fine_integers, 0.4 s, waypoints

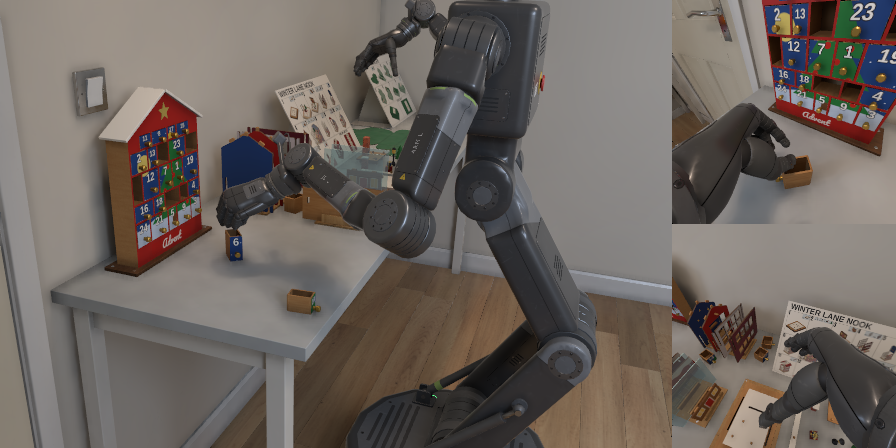R 382 -462 337, 0 50 -86, 100 0 0, 96, tips 15 -12 123, 21 106 124, 4 106 125, -13 107 122, -28 104 102. L 483 235 91, 49 -28 -83, -63 -77 -12, 3, tips 15 -34 125, 16 -60 126, 7 -43 73, -10 -40 63, -21 -39 57. Base. Camera -179 1388 587, 32 -88 -35, -94 -35 3
38155,-46169,33726,-19223,-19264,-5181,9600,1494,-1204,12306,2111,10565,12424,395,10633,12532,-1255,10669,12162,-2815,10436,10223,48267,23489,9103,27325,-10309,8894,314,1454,-3358,12462,1571,-6022,12565,654,-4322,7316,-973,-3991,6348,-2126,-3912,5727,0,0,0

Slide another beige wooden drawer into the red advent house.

38152,-46083,33767,-19222,-19261,-5162,9600,1492,-1200,12307,2113,10562,12425,393,10631,12533,-1256,10666,12164,-2816,10434,10224,48215,24086,8132,26352,-9584,8634,2723,1454,-1758,12463,1471,-7622,12565,650,-4320,7349,-971,-3982,6608,-2126,-3912,5927,8,1,-1
